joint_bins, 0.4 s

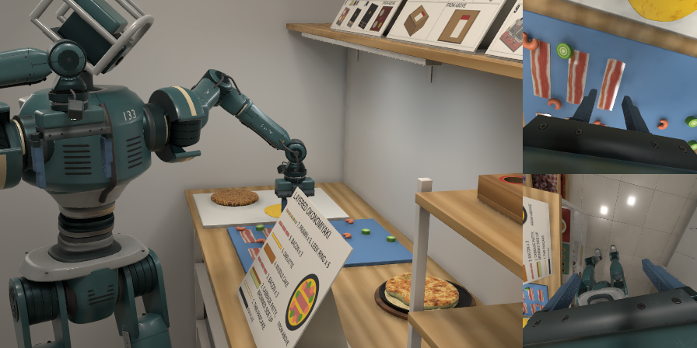R joints 127 43 -92 118 -55 97 -103, 324 -141 397, 0 0 -100, 0 -100 0, 110. L joints 75 138 -120 90 -76 51 -80, -49 655 62, -1 0 -100, 41 91 0, 46. Torso joints 485. Base. Camera 1476 -552 711, -79 56 -25, 58 81 0

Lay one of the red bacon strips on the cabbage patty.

128 128 128 128 128 128 128 255 144 116 104 114 126 115 127 106 128 128 128 128
